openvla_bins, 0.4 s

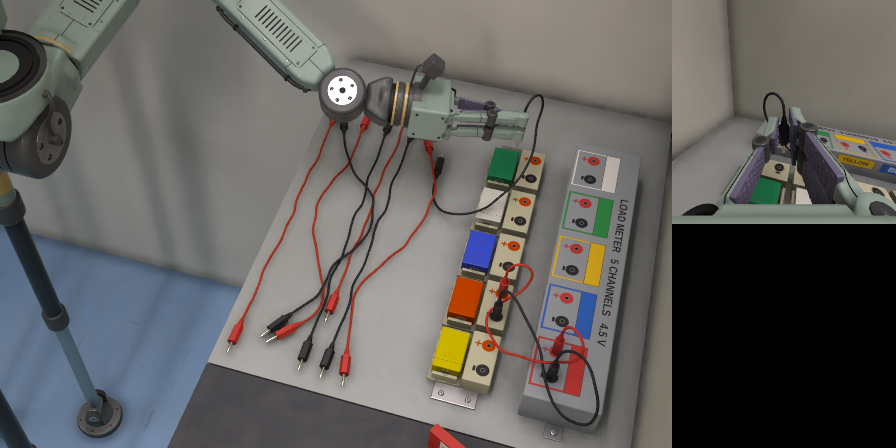R 252 -147 1347, 99 15 -2, -12 68 -72, 12. Base. Camera 1084, -1 -64 -77

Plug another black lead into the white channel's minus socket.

185 151 129 149 150 149 20 128 128 128
